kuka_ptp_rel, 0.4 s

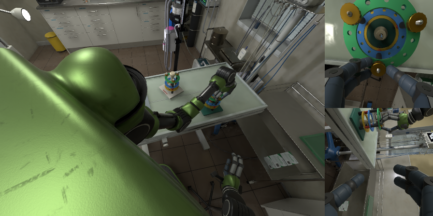R joints -25 -35 144 0 -68 1, 408 -72 197, 90 40 -17, 16 7 99, 49, tips 0 -34 145, 12 33 146, -12 33 146. L joints 1 33 85 15 -81 160, 702 207 170, -1 0 -100, 93 -37 0, 23, tips 0 21 145, 12 -19 147, -12 -20 147. Torso joints 655. Base. Head 52 57. Camera 76 55 812, 34 43 -84, 79 -62 0

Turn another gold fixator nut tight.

L: PTP_REL {A1 0.23, A2 0.22, A3 -0.39, A4 1.46, A5 -0.41, A6 -2.20}
L: GRIP(2.0)
L: SET_thumb({thumb_x 0.0, thumb_y -3.1, thumb_z 0.0})
L: SET_index({index_x 0.0, index_y 4.7, index_z 0.0})
L: SET_middle({middle_x 0.0, middle_y 4.3, middle_z 0.0})
